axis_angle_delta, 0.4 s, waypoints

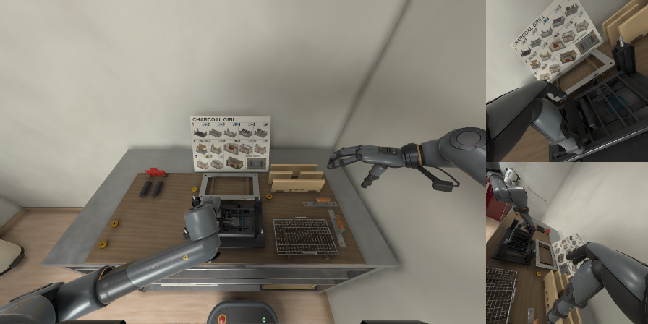R 468 -334 303, 15 26 -95, 48 82 30, 96, tips 17 -13 122, 29 106 123, 6 107 125, -18 107 121. L 426 103 102, 0 0 -100, -99 -11 0, 57, tips 16 5 124, 28 -92 126, 6 -45 64, -14 -42 57. Base. Head 0 45. Camera 131 0 695, 71 0 -71, 0 -100 0

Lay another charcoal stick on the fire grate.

right position: 0.0 0.0 0.0; thumb: 0.0 0.0 0.0
left position: 0.0 0.0 -0.9; gripper: 4.1; thumb: 0.1 -1.0 0.2; index: -0.1 1.2 0.1; middle: 0.0 0.0 0.0; ring: 0.0 0.1 0.0
base: 0.0 0.0 0.0
head: 0.0 0.1
